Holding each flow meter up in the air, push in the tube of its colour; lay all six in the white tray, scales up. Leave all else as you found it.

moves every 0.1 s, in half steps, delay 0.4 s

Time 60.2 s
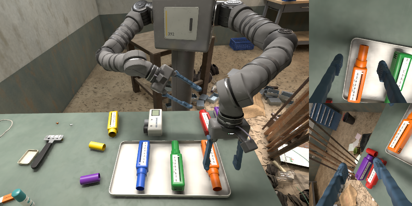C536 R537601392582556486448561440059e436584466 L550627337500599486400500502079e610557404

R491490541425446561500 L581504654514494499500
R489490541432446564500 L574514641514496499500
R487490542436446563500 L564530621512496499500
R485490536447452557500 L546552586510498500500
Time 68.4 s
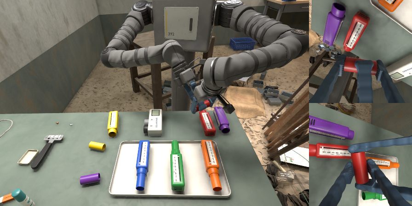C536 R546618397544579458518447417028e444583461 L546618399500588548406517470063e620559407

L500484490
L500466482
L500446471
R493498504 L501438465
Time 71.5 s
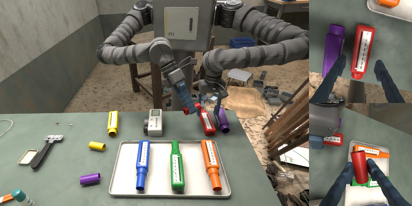C536 R534612385543580458518447417028e440578461 L557636409500600500400500497065e640564415

L500560500
L500546500
L500532500
L500518500
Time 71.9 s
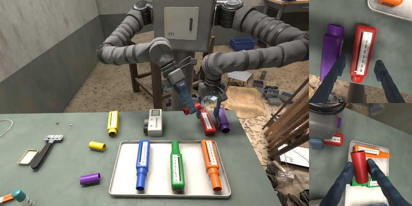C536 R533612385543580458518447417028e440578461 L557641409500600500400500497065e639566416

hold
hold
L500500500500500500465
hold
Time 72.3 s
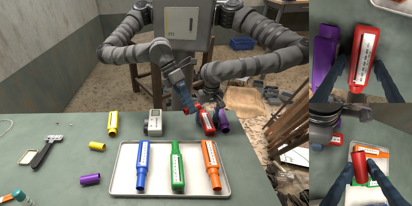C536 R533612385543580458518447417028e440578461 L557649409500600500400500497065e639570416

hold
L500500500
hold
hold
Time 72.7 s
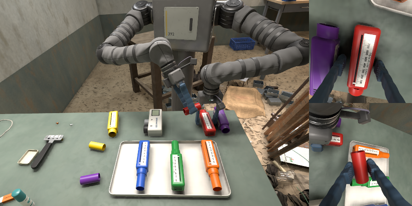C536 R533612385543580458518447417028e440578461 L557650409500600500400500497065e639571416

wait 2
R495500497497506503500 L500486500
R488502490489514506500 L500468500
R473504481479526515500 L500436500
R458504476469538519500 L500410498
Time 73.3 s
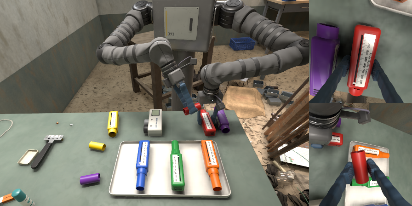C536 R533612385543580458518447417028e440578461 L557650409500600500400500497043e639571416

R445502475460550525500 L496390493500494502500
R434502480453556527500 L490384482500484502500
R428500489449560528500 L478398458501462504500
R425498502444562527500 L465418432503440505500
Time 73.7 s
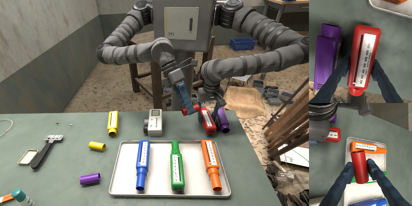C536 R531613384536579450514443419028e439578461 L557644408500600500400500497043e639569416

R424496519442562527500 L450442404504416509500
R429496532442560525500 L441460388507402513500
R447496536448552524500 L438470378507394513500
R468496534455544520500 L438474378507394513500
